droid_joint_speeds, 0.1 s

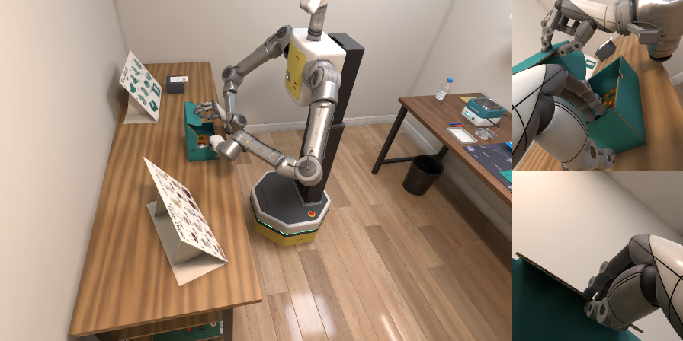R joints 45 27 -92 90 -74 -99 115, 594 -24 208, 100 -1 -9, 9 -1 100, 3, tips 17 41 134, 26 59 137, 8 61 137, -11 47 60. L joints 21 53 -40 118 83 -37 -39, 532 132 83, 18 -39 -90, -23 88 -42, 46, tips 14 -20 134, 26 -82 136, 7 -82 135, -11 -43 72. Torso joints 745. Base. Camera 654 1252 1022, -21 -69 -69, -97 24 6

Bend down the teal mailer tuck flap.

[0.00, 0.14, 0.16, 0.67, 0.46, 0.18, -0.50, 0.97, 0.000, -0.030, 0.010, 0.004, 0.020, 0.005, 0.004, 0.031, 0.010, 0.000, 0.000, 0.000, -0.01, 0.01, 0.00, 0.01, -0.01, 0.00, 0.01, 0.57, 0.000, 0.000, 0.000, 0.000, 0.000, 0.000, 0.000, 0.000, 0.000, 0.000, 0.000, 0.000, 0.001, 0.000, 0.000, 0.00]
